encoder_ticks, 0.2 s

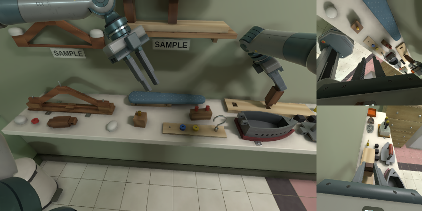R joints 104 2 -122 43 -100 95 -70, 842 -238 970, 21 -68 -70, -96 -28 -1, 31. L joints 134 59 -119 115 -48 66 -63, 511 221 1054, 4 -50 -86, 94 -28 21, 28. Torso joints 589. Base. Camera 135 35 1323, 70 30 -65, 39 -92 0
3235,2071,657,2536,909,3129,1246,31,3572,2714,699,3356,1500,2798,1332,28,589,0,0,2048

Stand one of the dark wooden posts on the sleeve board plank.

3213,2046,640,2481,894,3125,1224,1,3571,2714,700,3355,1501,2798,1331,28,589,0,0,2048
